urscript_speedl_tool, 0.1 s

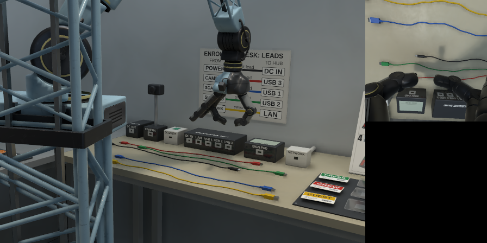R 162 259 1283, 0 100 4, -87 -2 49, 28, tips 0 -27 158, 30 123 158, 0 24 160, -30 123 158. Camera 419, 0 19 98, 100 -2 0

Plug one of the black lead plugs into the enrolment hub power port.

speedl(in_tool([0.006, 0.016, 0.031, 0.09, -0.04, 0.12]), a=5)
rq_move(209)
set_thumb([0.000, 0.000, 0.000])
set_index([0.000, 0.000, 0.000])
set_middle([0.000, 0.000, 0.000])
set_ring([0.000, 0.000, 0.000])
